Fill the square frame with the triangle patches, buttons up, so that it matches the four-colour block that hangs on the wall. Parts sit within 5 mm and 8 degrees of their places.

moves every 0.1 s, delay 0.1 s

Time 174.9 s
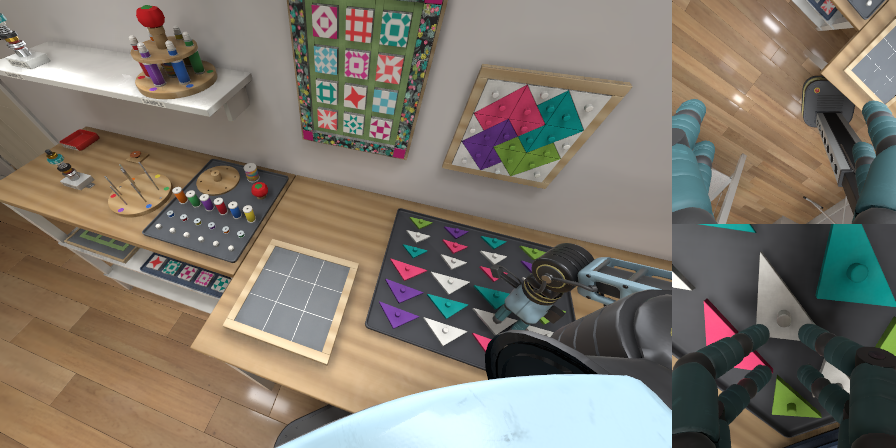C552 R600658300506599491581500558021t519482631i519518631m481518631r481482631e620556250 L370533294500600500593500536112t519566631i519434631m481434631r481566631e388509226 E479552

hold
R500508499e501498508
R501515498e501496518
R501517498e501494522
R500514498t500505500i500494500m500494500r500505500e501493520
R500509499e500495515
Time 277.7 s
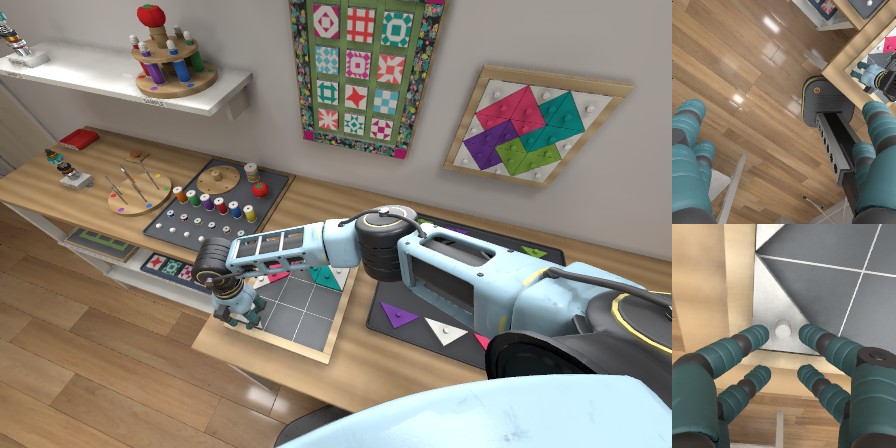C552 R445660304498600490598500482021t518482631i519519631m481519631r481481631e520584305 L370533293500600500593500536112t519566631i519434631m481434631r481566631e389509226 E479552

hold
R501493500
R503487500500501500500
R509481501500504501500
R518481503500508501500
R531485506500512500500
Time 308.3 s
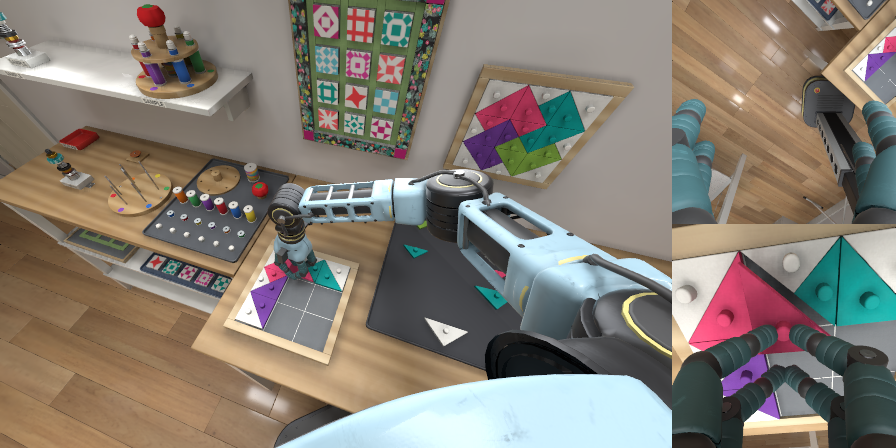C552 R473656333496599490590500457007t518488630i519512630m481506630r481495631e546578318 L370533293500600500593500536112t519566631i519434631m481434631r481566631e389509225 E479552

hold
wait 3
R502499499
hold
R502499499500499500500
R502498499499497500500
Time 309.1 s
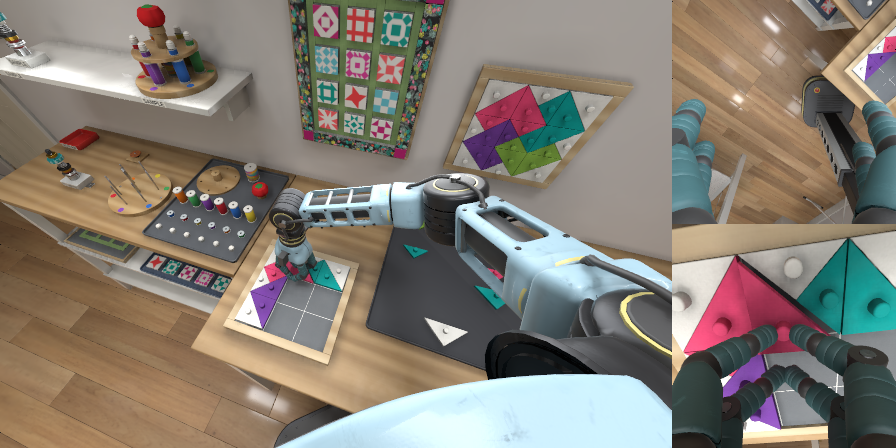C552 R473658333495599491590500457007t518488630i519512630m481506630r481495631e546579317 L370533293500600500593500536112t519566631i519434631m481434631r481566631e389509225 E479552

R503499499498496499500
R502500499
R502502500
R502505500
R502506501
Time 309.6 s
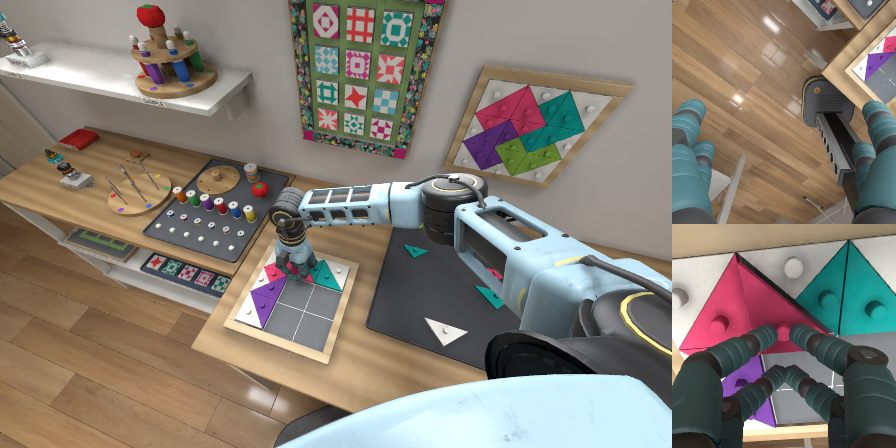C552 R474658333497599489592499460007t518488630i519512630m481506630r481495631e545579317 L370533293500600500593500536112t519566631i519434631m481434631r481566631e389509225 E479552

R501506503
R501504503t500504499i500494498m500494498r500506497
Rt501500500i500499500m500499500r500499500
Rt500498500i500502500m500502500r500498500
R501498500t500496500i500504500m500504500r500496500
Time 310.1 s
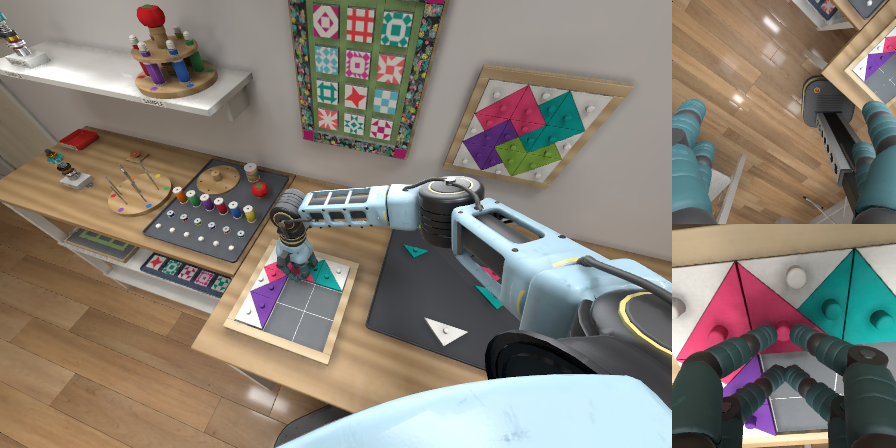C552 R474660334497599489592498460010t519487631i519513631m481508631r481493631e544580317 L370533293500600500593500536112t519566631i519434631m481434631r481566631e389509225 E479552

R501497500t500493500i500507500m500510500r500489500
Rt500494500r500489500
Rt500498500i500503500m500507500
Rm500504500
Rr500498500
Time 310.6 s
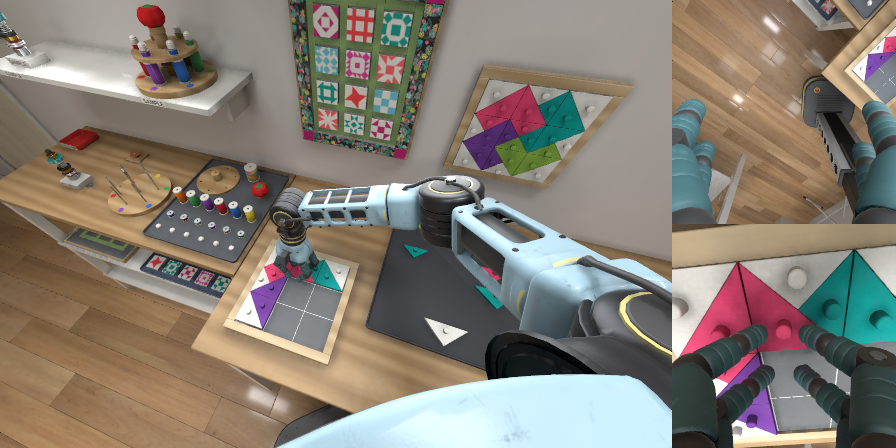C552 R474660334497599489592499460021t519481631i519519631m481518631r481482631e544580317 L370533293500600500593500536112t519566631i519434631m481434631r481566631e389509225 E479552

hold
hold
hold
R502499499
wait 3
R502493499
R503487500
R509483502500505501500
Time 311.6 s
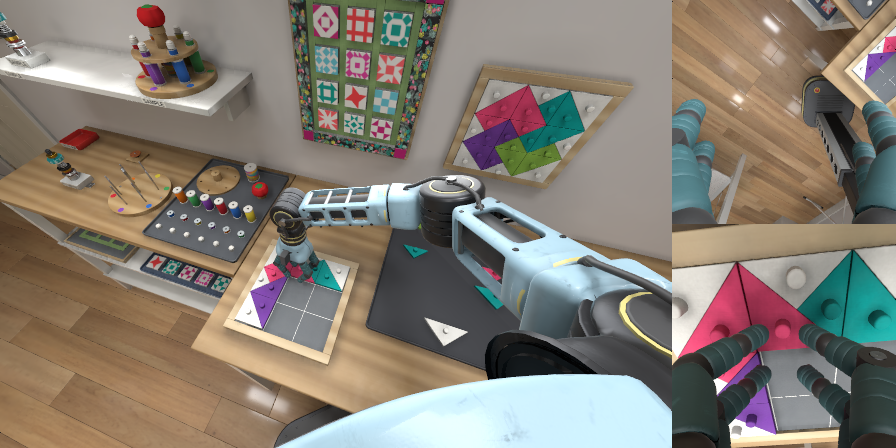C552 R474658334497599489592499460021t519482631i519519631m481518631r481482631e545579317 L370533293500600500593500536112t519566631i519434631m481434631r481566631e389509225 E479552

R517483505499510501500
R531487510498516502500
R544492514497520502500
R556497518497523502500
R564499521497525502500
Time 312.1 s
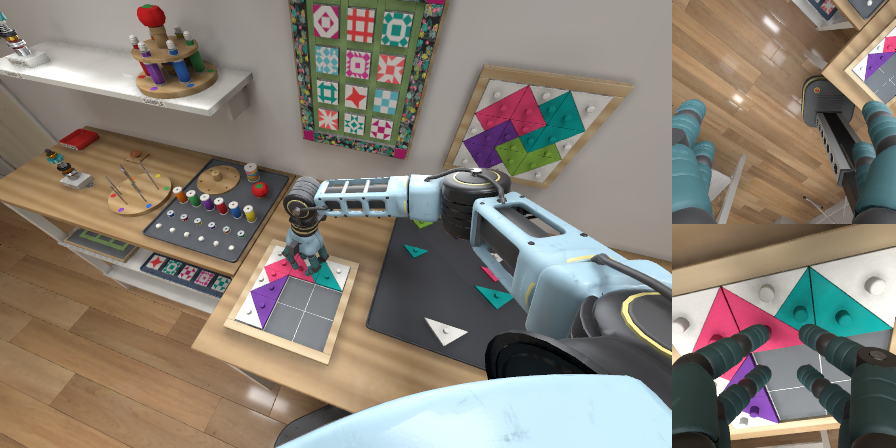C552 R486653338492599488581500442021t519482631i519519631m481518631r481482631e559577318 L370533293500600500593500536112t519566631i519434631m481434631r481566631e389509225 E479552

R568499522497526502500
R570499522497526503500
R570499522497525503500
R571499522498525503500
R571499523498525503500
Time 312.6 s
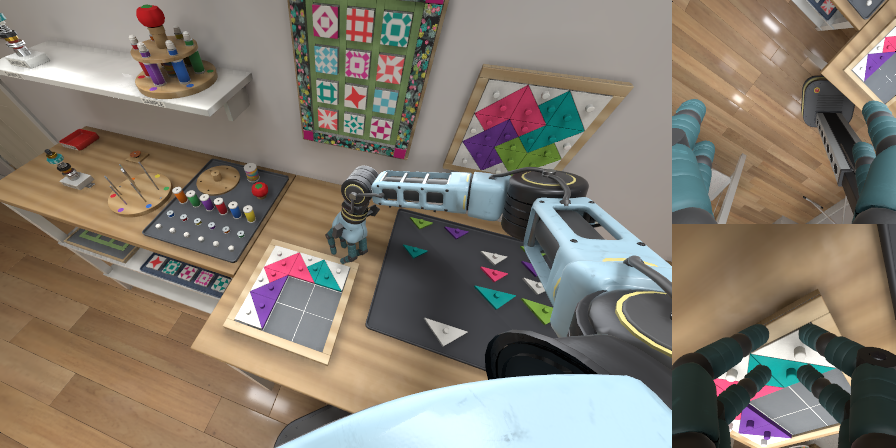C552 R513653347483598488556500417021t519482631i519519631m481518631r481482631e582574313 L370533293500600500593500536112t519566631i519434631m481434631r481566631e389509225 E479552

R571499523498525503500e540486481
R571499523498525503500
R571499523499525503500
R571499522499525503500
R572499522500525503500
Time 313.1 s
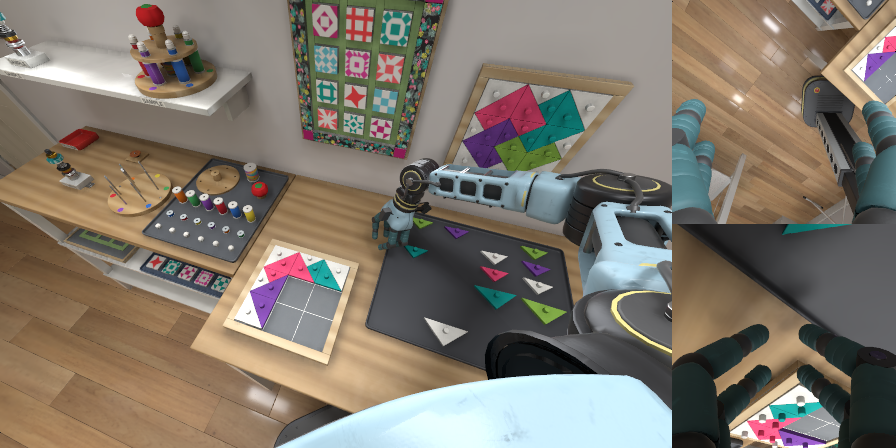C552 R538653356476597493527499404021t519482631i519519631m481518631r481482631e597568305 L370533293500600500593500536112t519566631i519434631m481434631r481566631e389509226 E479552

R572499522500525503500
R573499522500525503500
R573499522500526503500
R572499522501526503500
R567499521501526503500
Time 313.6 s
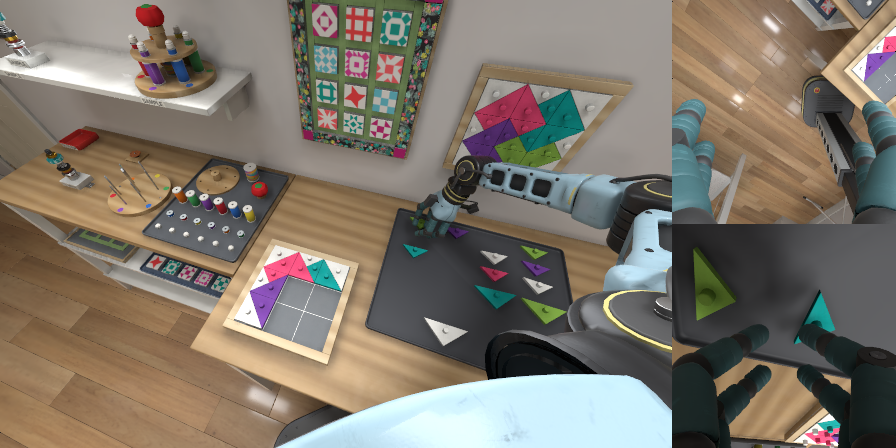C552 R567653365470595501492499400021t519482631i519519631m481518631r481482631e603565299 L370533293500600500593500536112t519566631i519434631m481434631r481566631e389509226 E479552

R561500519502525503500
R549505515502522503500
R536509510502518502500
R521511506501512501500
R510510502
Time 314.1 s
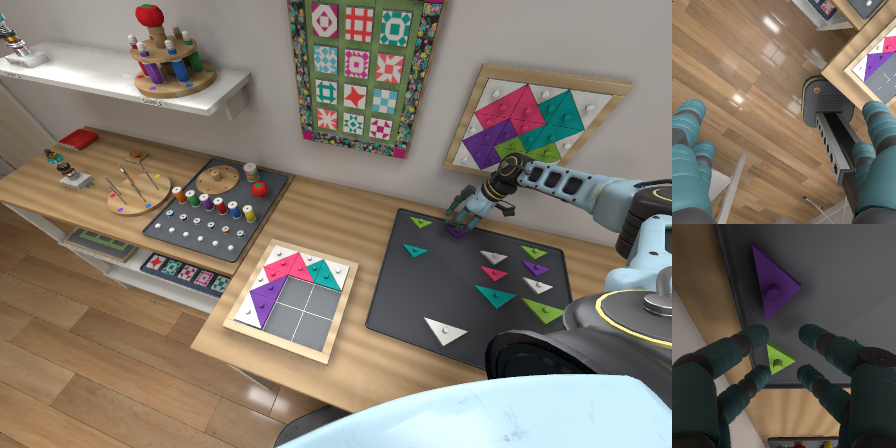C552 R588654372468594512462499407021t519482631i519519631m481518631r481482631e603567298 L370532293500600500593500536112t519566631i519434631m481434631r481566631e388509226 E479552

R504507500
R501503499
hold
hold
hold
hold
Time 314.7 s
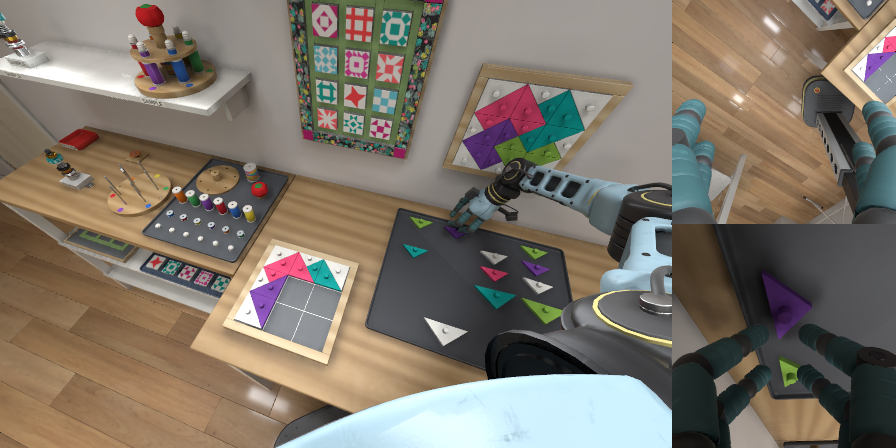C552 R589657373469594514459500409021t519482631i519519631m481518631r481482631e603568298 L370532293500600500593500536112t519566631i519434631m481434631r481566631e389509226 E479552

hold
R498499498
hold
R498499498
R499499499
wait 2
R499506499
R499513500
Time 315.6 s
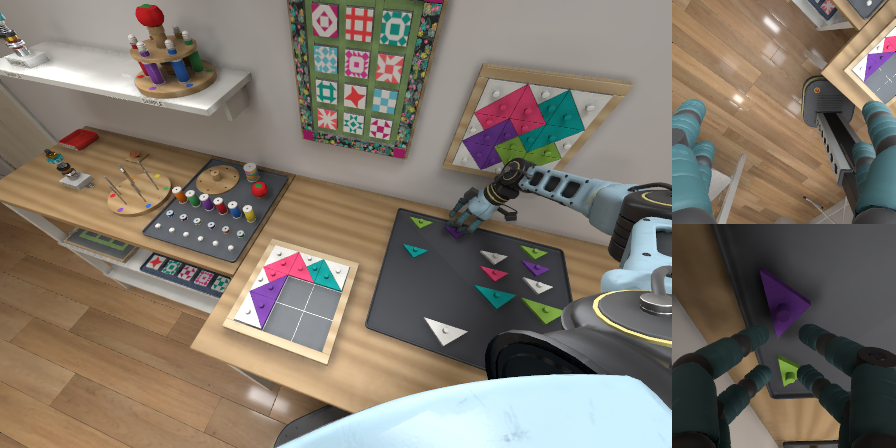C552 R589657373469594514459500409021t519482631i519519631m481518631r481482631e603568298 L370532293500600500593500536112t519566631i519434631m481434631r481566631e389509226 E479552

R499516500
R499513500t500504500i500495500m500495500r500505500
R499508499
R500504498t500504500i500495500m500495500r500505500
Rt500504500i500495500m500495500r500505500
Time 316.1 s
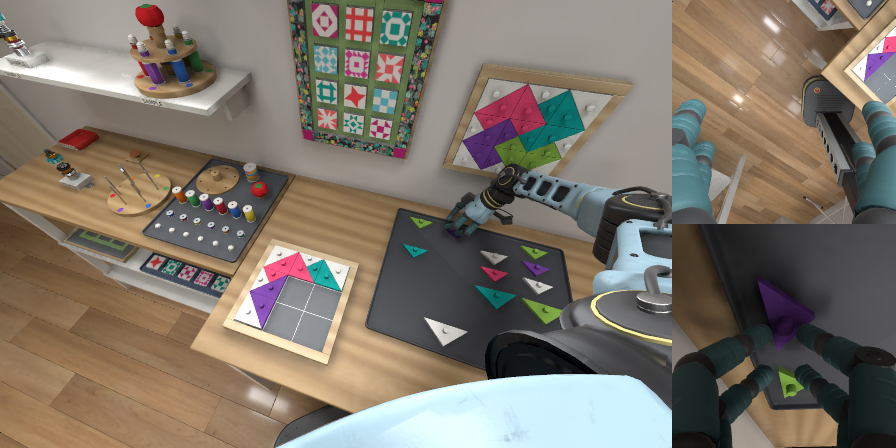C552 R589662373469594514459500409014t519485631i519515631m481515631r481485631e600571299 L370533293500600500593500536112t519566631i519434631m481434631r481566631e389509226 E479552

R500500499t500504500i500495500m500495500r500505500
Rt500504500i500495500m500495500r500505500
Rt500499500i500501500m500495500r500505500
Rm500495500r500505500
Rt500501500i500498499m500497500r500503500
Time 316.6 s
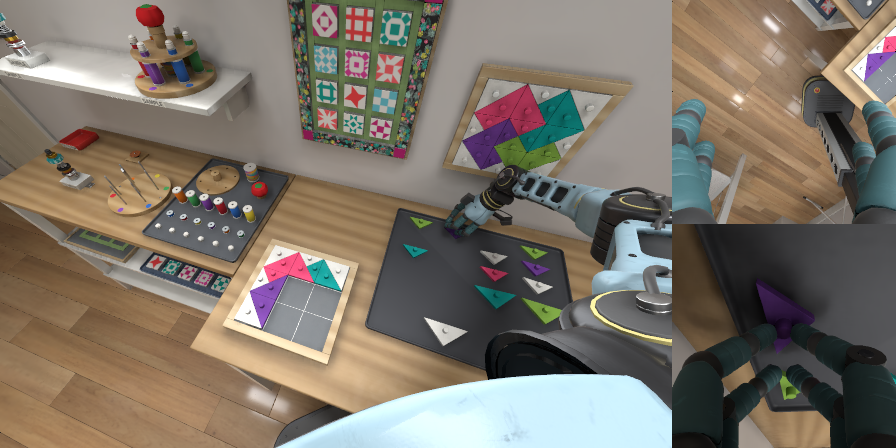C552 R589662373469594514459500409011t519486631i519513631m481507631r481492631e600572300 L370533293500600500593500536112t519566631i519434631m481434631r481566631e389509226 E479552

Rt500505499i500492498m500496498r500504498
Rt500508497i500487495m500492495r500509495
Rt500510496i500485494m500489494r500512493
Rr500511494
R500496498
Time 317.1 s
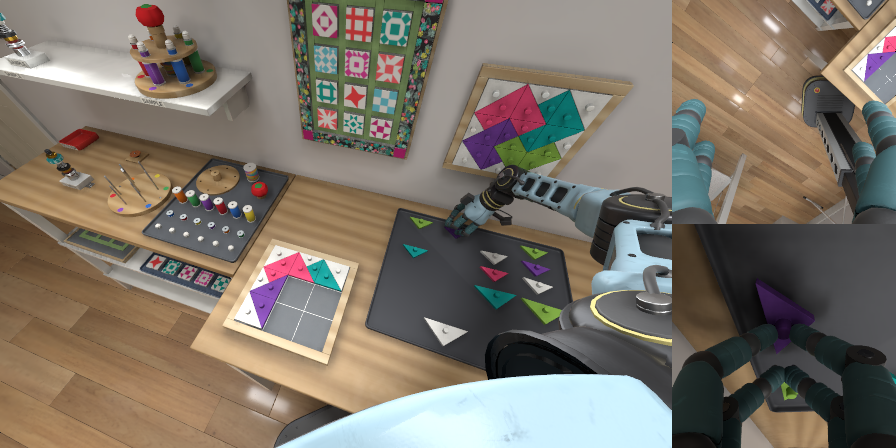C552 R589662373469594514459500409007t519488631i519511631m481506630r481495630e600572300 L370533293500600500593500536112t519566631i519434631m481434631r481566631e389509226 E479552

R500489498
R496481497500498500500
R488473494500494500500
R476471489500489500500
R462473483500483500500
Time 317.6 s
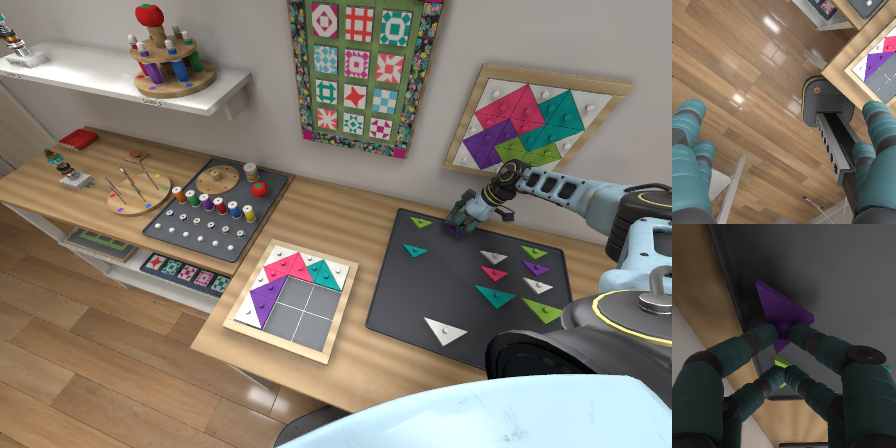C552 R586655372468594512464500407007t519488631i519511631m481506630r481495630e603567297 L370532293500600500593500536112t519566631i519434631m481434631r481566631e388509226 E479552

R450480477500480501500
R440488473500478501500
R434494471500478501500e499496502
R431497470500477500500e494498508
R430498470500477500500e491503510
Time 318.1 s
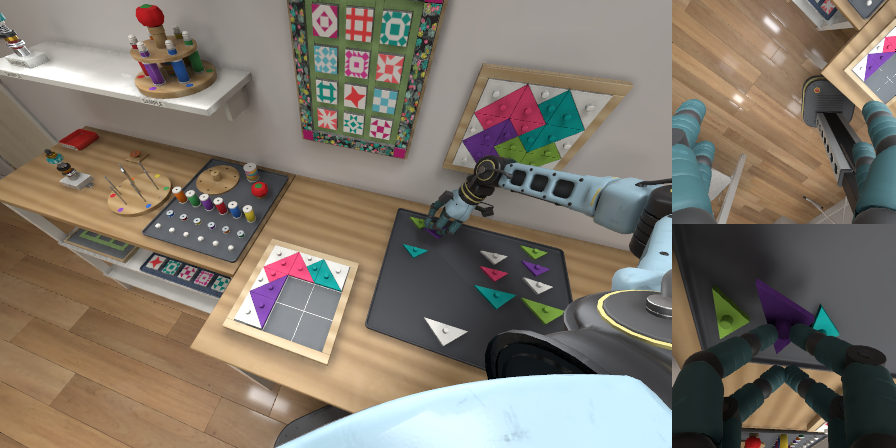C552 R563651362466594503492500400007t519488631i519511631m481506630r481495630e605564296 L370533293500600500593500535112t519566631i519434631m481434631r481566631e389509226 E479552

R430499469500477501500e488507512
R430499469499478501500
R431499469499478501500
R432499469500478500500
R432499470500477500500
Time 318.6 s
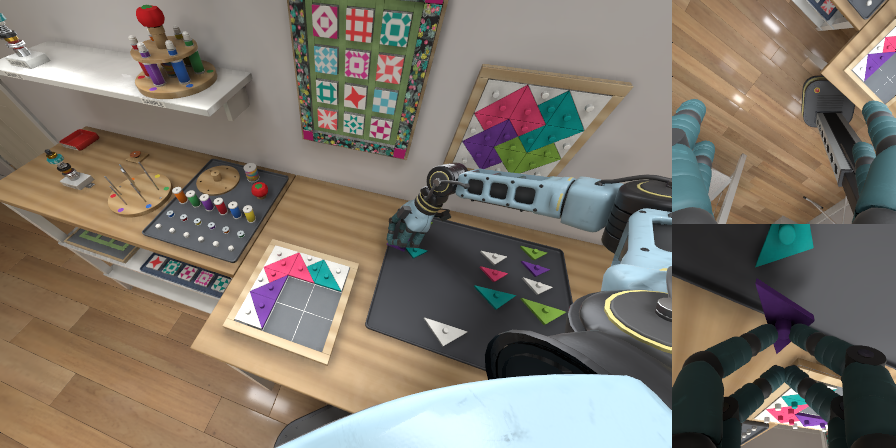C552 R535651350467594492523500403007t519488631i519511631m481506630r481495630e599567302 L370533293500600500593500536112t519566631i519434631m481434631r481566631e389509226 E479552

R432499470500477500500
R432499470500477501500
R432499470500478501500
R433499470500478501500e455513523
R433499470500478500500
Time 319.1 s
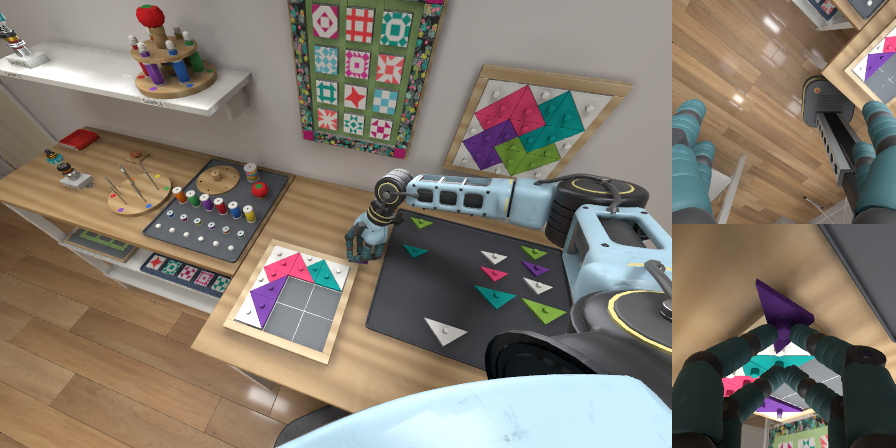C552 R505651337471594481555500416007t519488631i519511631m481506630r481495630e586574311 L370533293500600500593500536112t519566631i519434631m481434631r481566631e389509225 E479552

R433499470500478500500
R433499470500478500500
R433499470500478500500
R436499471501478501500
R440498473501478501500
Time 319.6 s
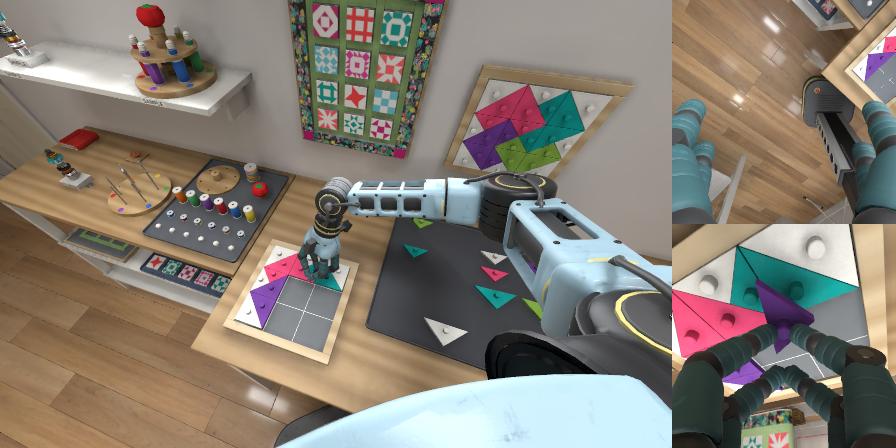C552 R478651326479594473578499437007t519488631i519511631m481506630r481495630e563578317 L370533293500600500593500536112t519566631i519434631m481434631r481566631e389509225 E479552

R450501477500479501500
R462505482500482500500
R476511488500487500500
R488517493
R497517497
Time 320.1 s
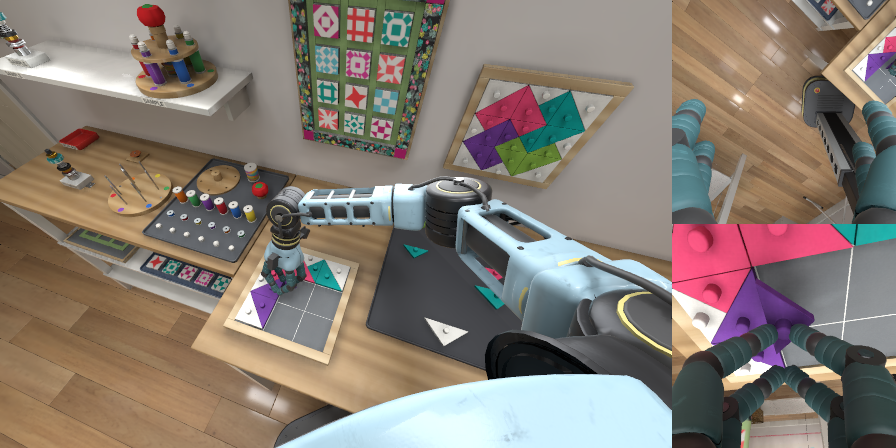C552 R466654320485594469589499454007t519488631i519511631m481506630r481495630e545581317 L370533293500600500593500536112t519566631i519434631m481434631r481566631e389509225 E479552

R501512499501499501500
hold
hold
hold
hold
hold
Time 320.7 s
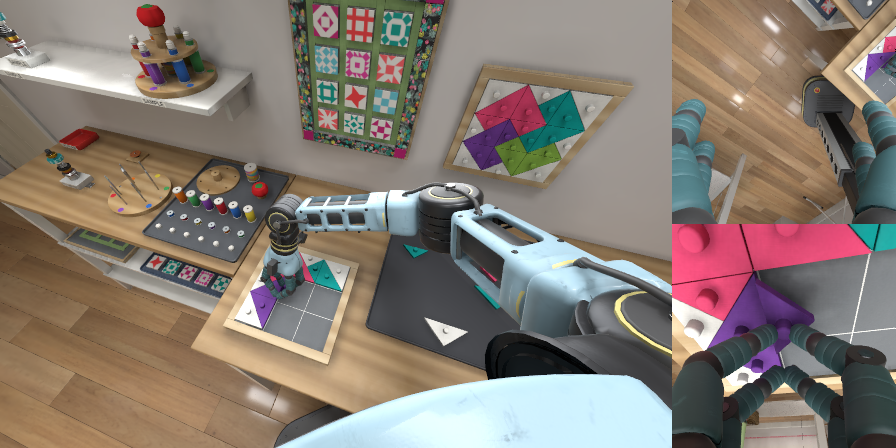C552 R466657320485594470589500455007t519488631i519511631m481506630r481495630e544582316 L370533293500600500593500536112t519566631i519434631m481434631r481566631e389509225 E479552

hold
R503499500
hold
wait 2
R501500500499500499500
R500501500498500498500
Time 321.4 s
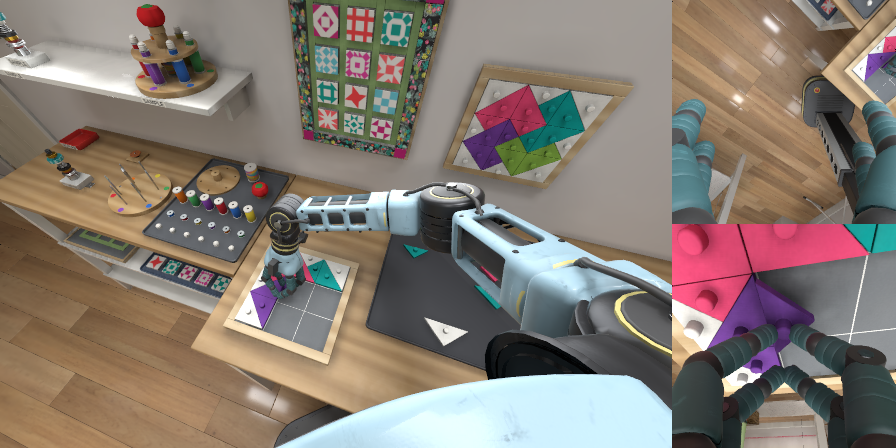C552 R466657320485594470589500455007t519488631i519511631m481506630r481495630e545582316 L370533293500600500593500536112t519566631i519434631m481434631r481566631e389509225 E479552

R500503499
R500505499
R501506500500499500500
R500505501t500506497i500489495m500492496r500508496
Rt500502499i500496499m500497499r500503499
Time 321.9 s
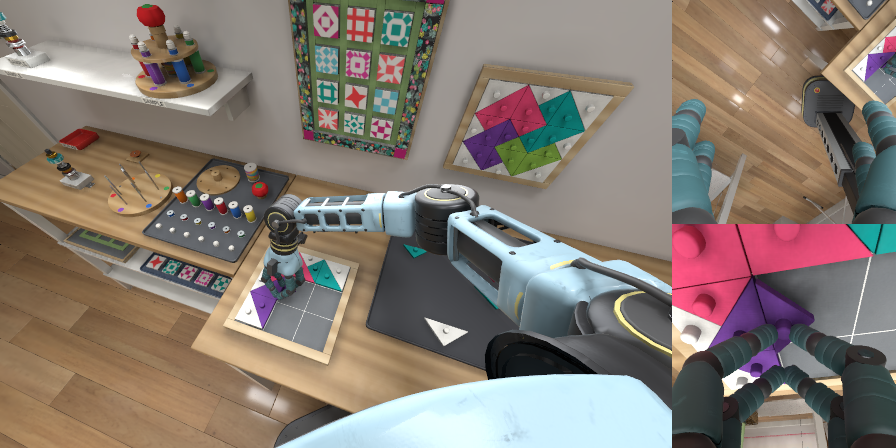C552 R466658320486594468589498455007t519488631i519511631m481506630r481495630e542583315 L370533293500600500593500536112t519566631i519434631m481434631r481566631e389509225 E479552

R501502500t500499500i500501500m500501500r500499500
R501499500t500497500i500503500m500503500r500497500
R501498500t500495500i500505500m500505500r500495500
R501497500t500492500i500507499m500510500r500490500
Rt500496500i500505499r500490500
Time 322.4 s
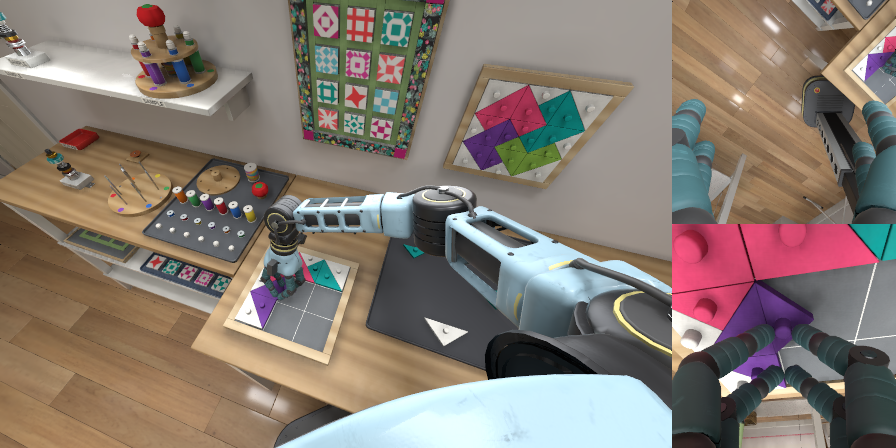C552 R465659321486594468590498455018t519482631i519516631m481511630r481489630e542583315 L370533293500600500593500536112t519566631i519434631m481434631r481566631e389509225 E479552

Ri500503500m500507501
Rt500501500
hold
Rr500499501
R502496499i500499500m500501500
R502490499
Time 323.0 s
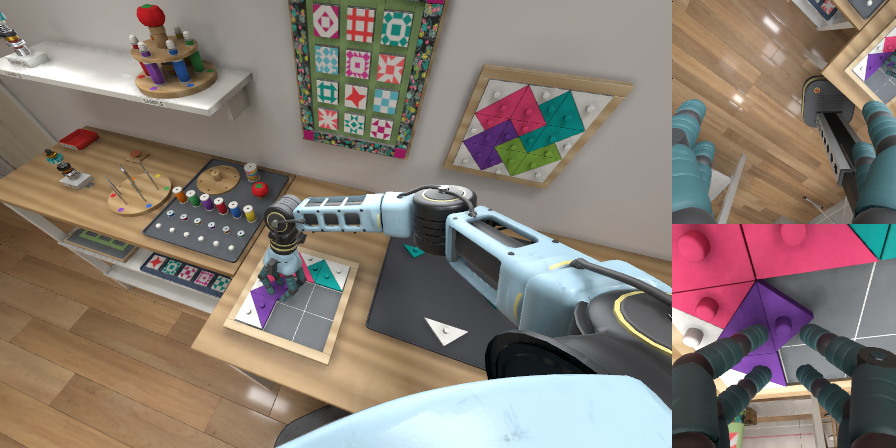C552 R465658321486594468589498455022t519481631i519519631m481518631r481481631e542583315 L370533293500600500593500536112t519566631i519434631m481434631r481566631e389509225 E479552

R506484499500499500500
R513482500501498500500
R526484501502497499500
R540490502502496499500
R553496503503495499500
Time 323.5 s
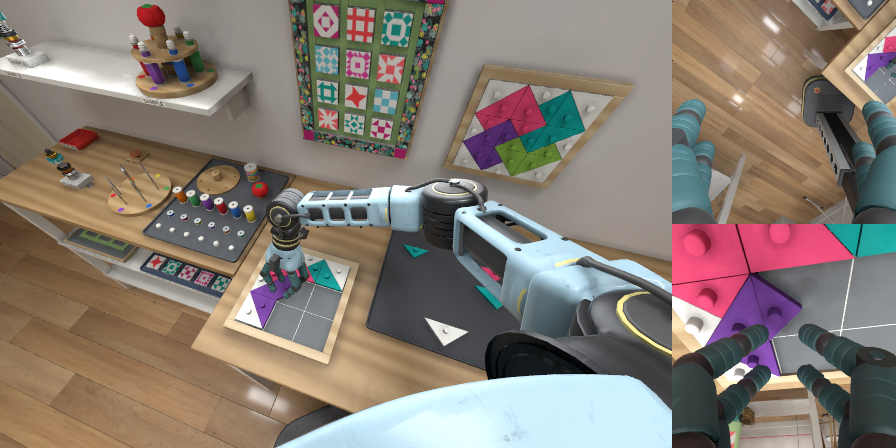C552 R470653321487594469590498457021t519481631i519519631m481519631r481481631e550580317 L370533293500600500593500536112t519566631i519434631m481434631r481566631e389509225 E479552

R563499504503495499500
R570500504503495499500
R573500504502495498500
R574500504502494498500
R574500504502494498500
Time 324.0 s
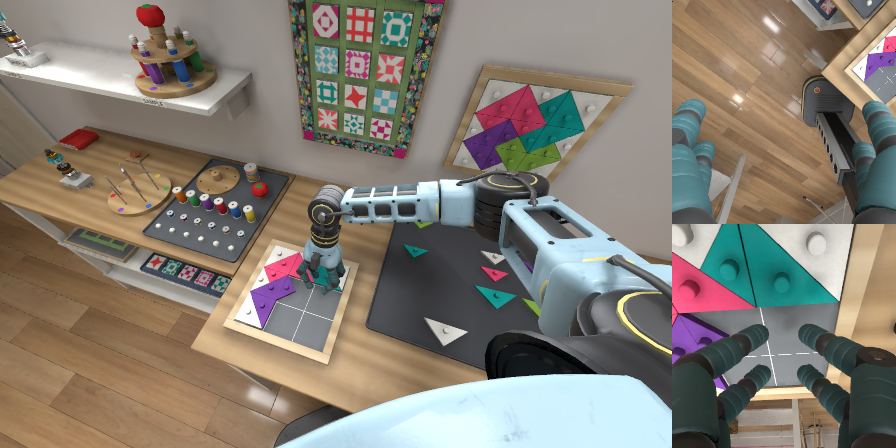C552 R495652323490596473593499463021t519481631i519519631m481519631r481481631e573576316 L370533293500600500593500536112t519566631i519434631m481434631r481566631e389509225 E479552

R574501504503494499500
R574501505503494499500
R574500505503495499500
R574500505503495499500
R573500504503495499500
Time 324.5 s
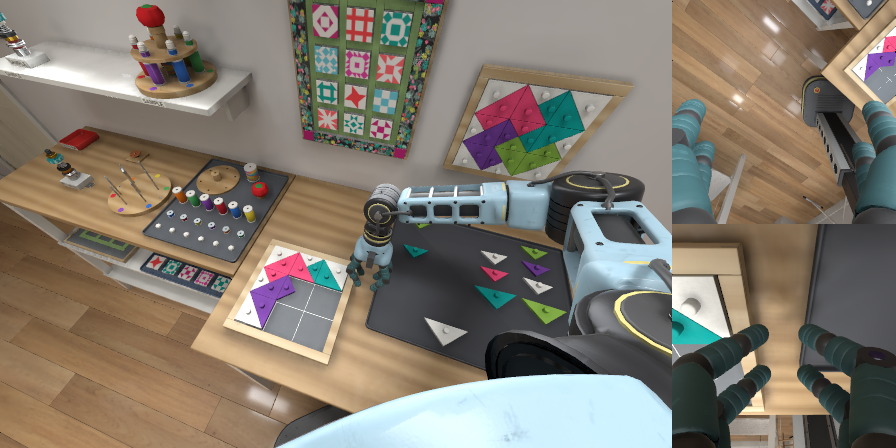C552 R524653325493597476596499470021t519481631i519519631m481519631r481481631e594569307 L370533293500600500593500536112t519566631i519434631m481434631r481566631e389509226 E479552

R573500504503494499500
R573500504503494498500
R573500504503494498500
R573500504503495498500
R573500505503495499500
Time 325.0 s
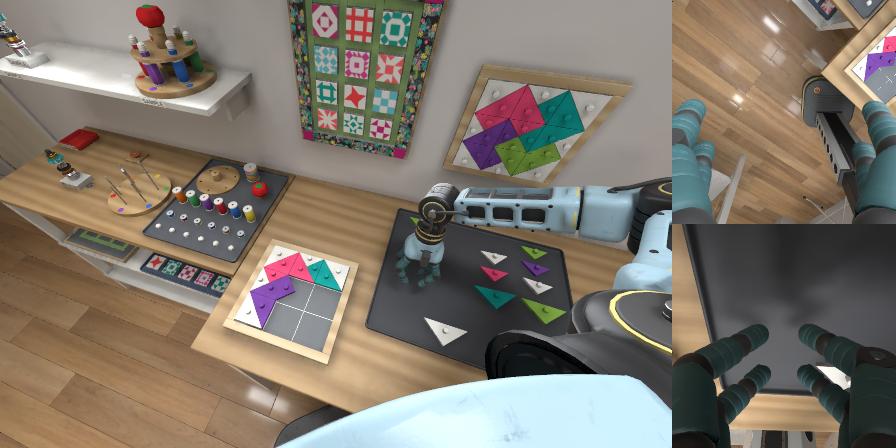C552 R554653327496598480598499478021t519481631i519519631m481519631r481481631e608561294 L370533293500600500593500536112t519566631i519434631m481434631r481566631e389509226 E479552

R573500505503495499500
R573500505503495499500
R573500505504495499500
R573500504504495499500
R571500504504494499500
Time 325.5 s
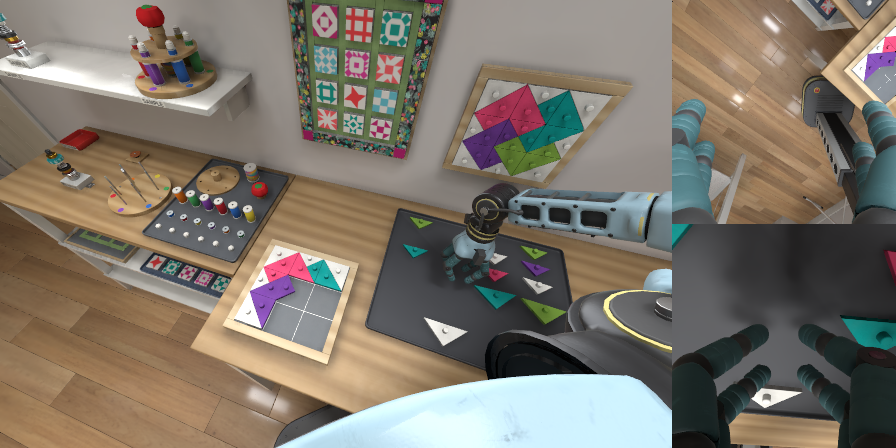C552 R586653330498599485599500485021t519481631i519519631m481519631r481481631e615554283 L370533293500600500593500536112t519566631i519434631m481434631r481566631e388509226 E479552

R566500503504494499500
R556503503503495500500
R543507502503496500500
R528511501502497500500
R515511500502498499500
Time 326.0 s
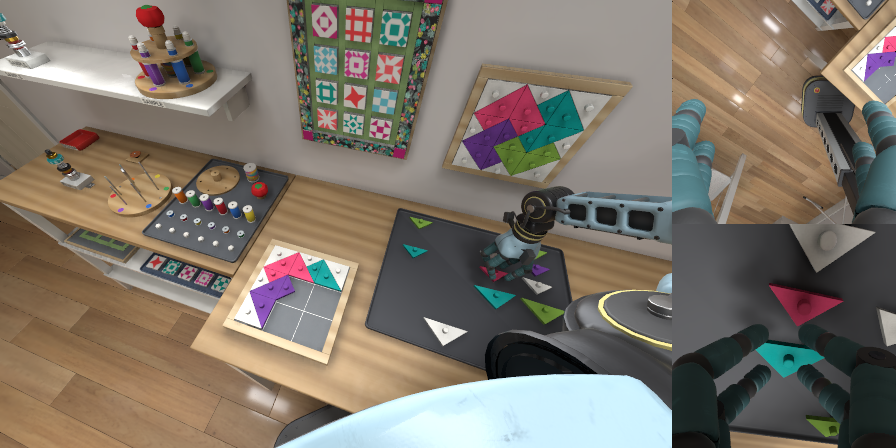C552 R607655332498599489600501492021t519481631i519519631m481519631r481481631e616551280 L370533293500600500593500536112t519566631i519434631m481434631r481566631e388509226 E479552

R506509500
hold
hold
hold
hold
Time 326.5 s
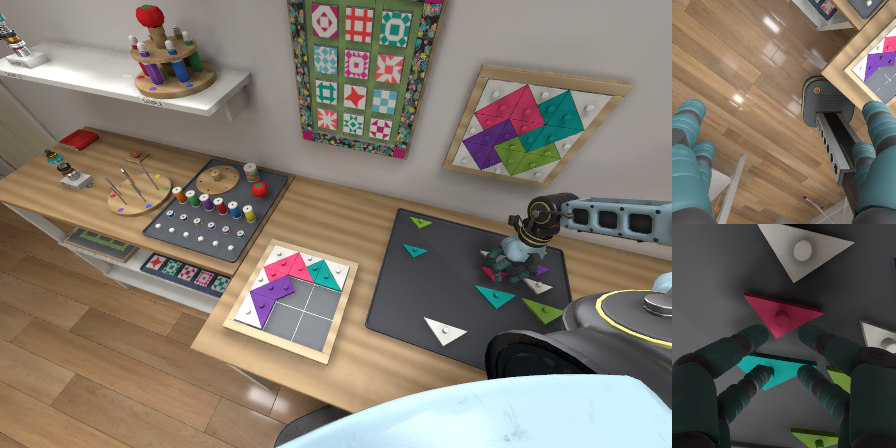C552 R609658332499599490600500493021t519481631i519519631m481519631r481481631e616552281 L370533293500600500593500536112t519566631i519434631m481434631r481566631e388509226 E479552

hold
hold
R498499498
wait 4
R499507499
R499514499
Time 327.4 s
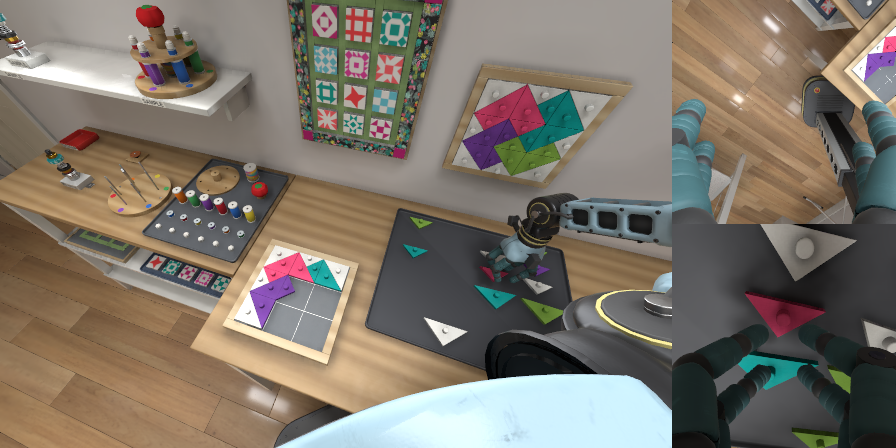C552 R608658332499599490600500493021t519481631i519519631m481519631r481481631e616552281 L370533293500600500593500536112t519566631i519434631m481434631r481566631e388509226 E479552

R499517499
R500514499t500504500i500495500m500495500r500506500
R500509499
Rt500504500i500495500m500495500r500506500
Rt500504500i500495500m500494500r500506500
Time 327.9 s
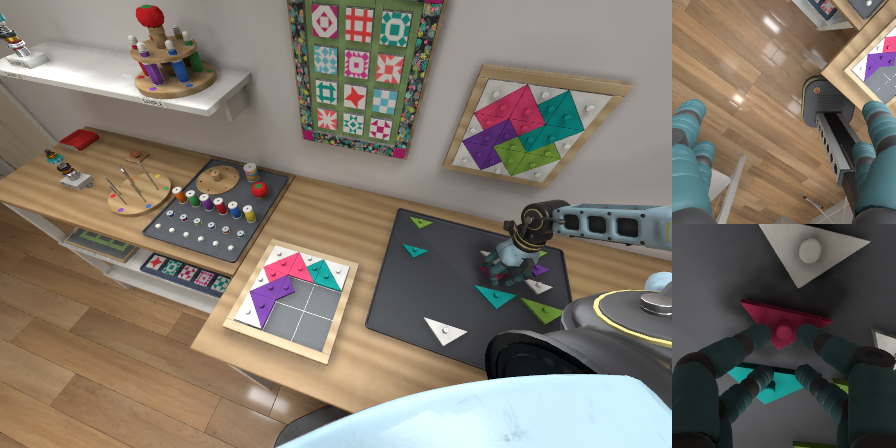C552 R608663332499599490600500493014t519485631i519515631m481515631r481486631e615555283 L370533293500600500593500536112t519566631i519434631m481434631r481566631e388509226 E479552

Rt500504500i500495500m500494500r500506500
Rt500505500i500495500m500494500r500506500
Rt500499500i500500499m500494500r500506500
Rt500501499i500498499r500503499
Rt500504498i500492497m500495497r500505497
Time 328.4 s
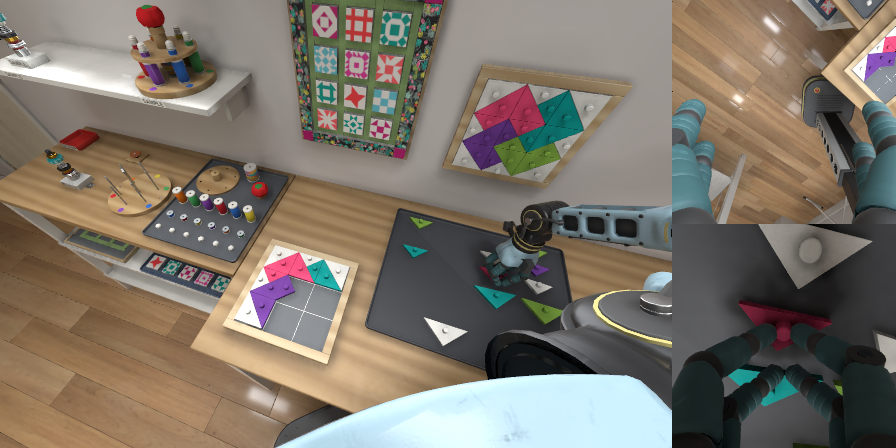C552 R608664332499599490600500493010t519486631i519513632m481508632r481493632e615555283 L370533293500600500593500536112t519566631i519434631m481434631r481566631e388509226 E479552

Rt500508497i500488495m500491495r500509495
Rt500510497i500485494m500489494r500512494
hold
hold
R499493499
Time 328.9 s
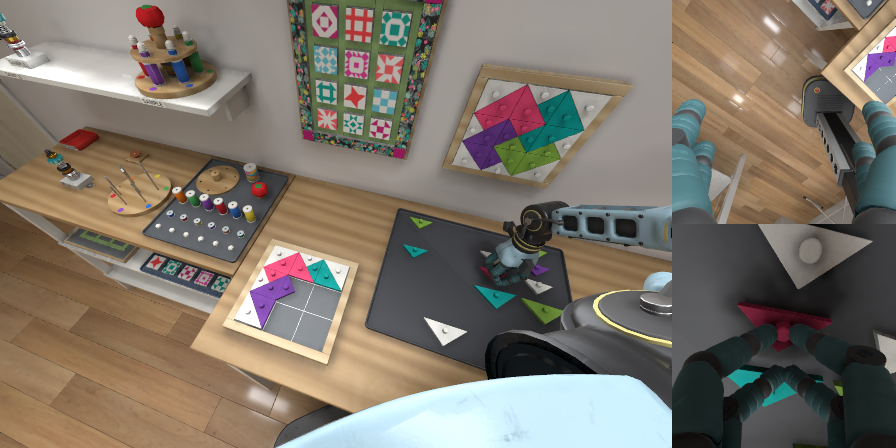C552 R608664332499599490600500493007t519488631i519511631m481506630r481494630e615555283 L370533293500600500593500536112t519566631i519434631m481434631r481566631e388509226 E479552

R498485499
R492476498
R483471498
R468472497
R454475496
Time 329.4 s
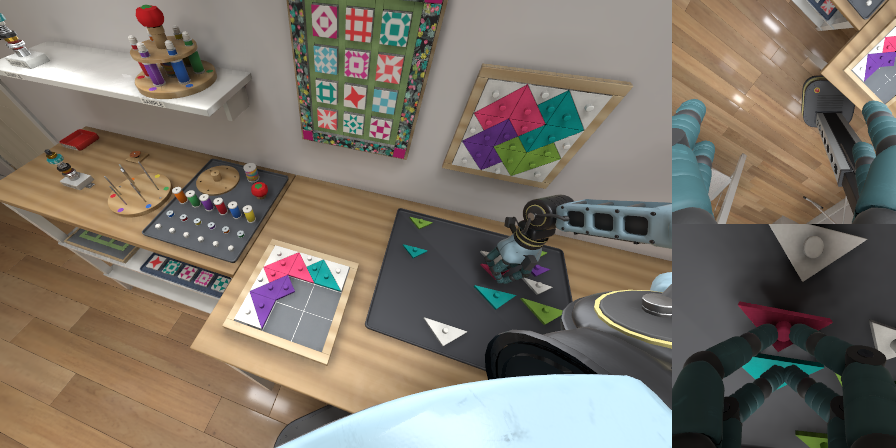C552 R603655331500599490600500493007t519488631i519511631m481506630r481495630e616551280 L370533293500600500593500536112t519566631i519434631m481434631r481566631e388509226 E479552

R441484495
R433491494
R428496494499501501500
R426498494
R426499494500501501500
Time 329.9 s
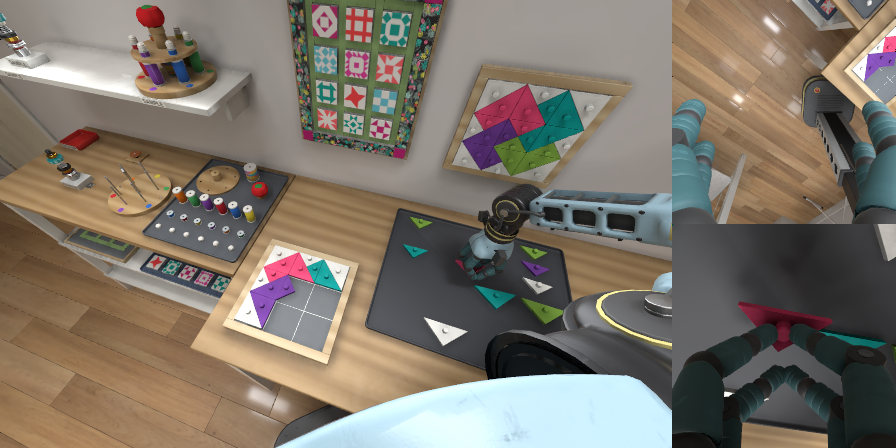C552 R581651330500599490600500492007t519488631i519511631m481506630r481495630e614554284 L370533293500600500593500536112t519566631i519434631m481434631r481566631e389509226 E479552

R426499494
R426500494
R426499494500501500500
R426499494e469526535
R426499494e464525536
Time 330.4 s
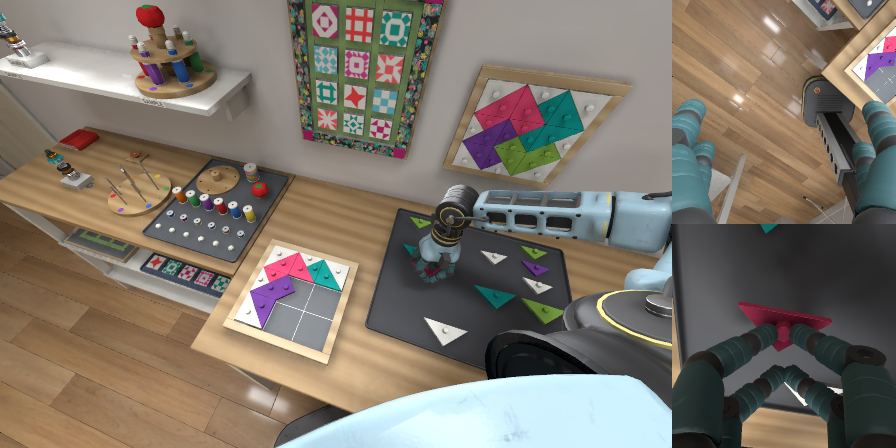C552 R551651328500599489600499491007t519488631i519511631m481506630r481495630e606564296 L370533293500600500593500536112t519566631i519434631m481434631r481566631e389509226 E479552

R427499494
R427499493
R427499493501501501500
R426499493
R426499494
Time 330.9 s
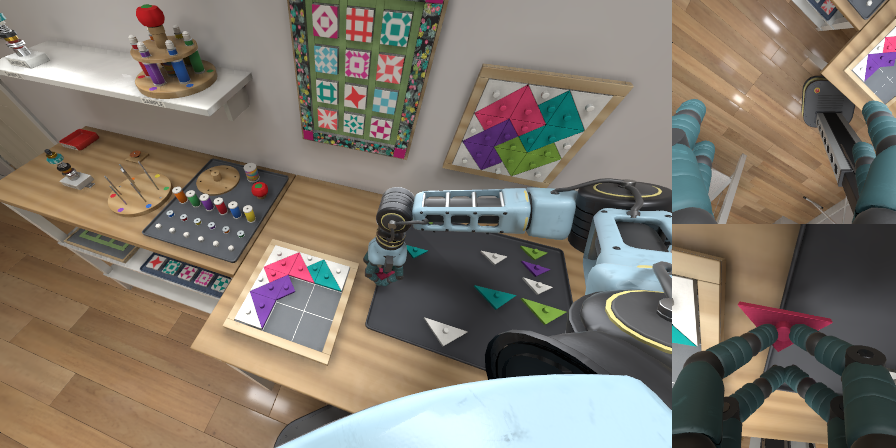C552 R521651326500599489600499490007t519488631i519511631m481506630r481495630e588574309 L370533293500600500593500536112t519566631i519434631m481434631r481566631e389509226 E479552

R426499494
R427499494
R428499493
R432499494500501501500
R439500494
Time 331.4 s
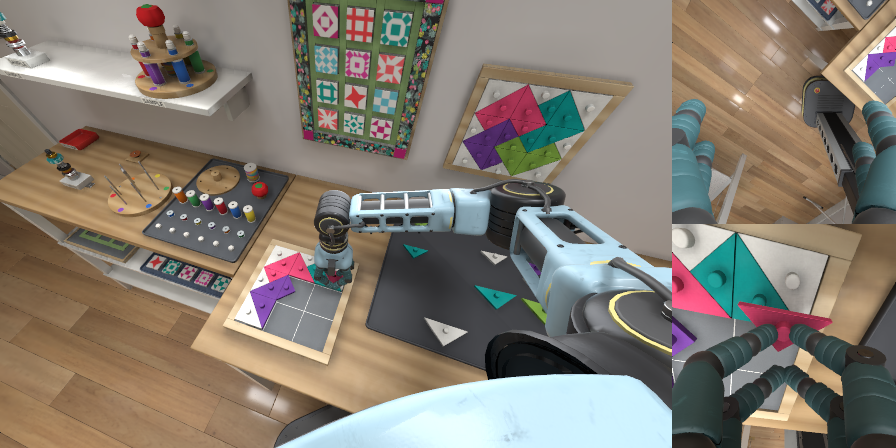C552 R489651324500599489599499490007t519488631i519511631m481506630r481495630e563581316 L370533293500600500593500536112t519566631i519434631m481434631r481566631e389509225 E479552

R452504495
R465509496
R480515498
R491519499
R498515500
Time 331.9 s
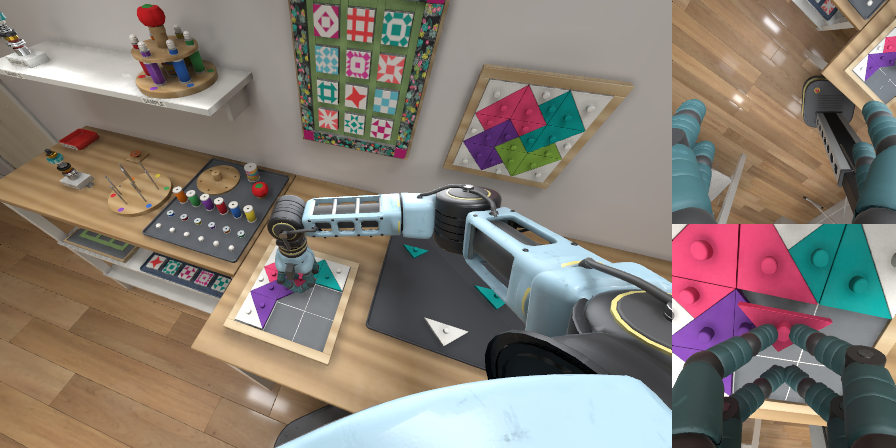C552 R475655323499599489599499489007t519488631i519511631m481506630r481495630e549584315 L370533293500600500593500536112t519566631i519434631m481434631r481566631e389509225 E479552

hold
hold
hold
hold
hold
hold
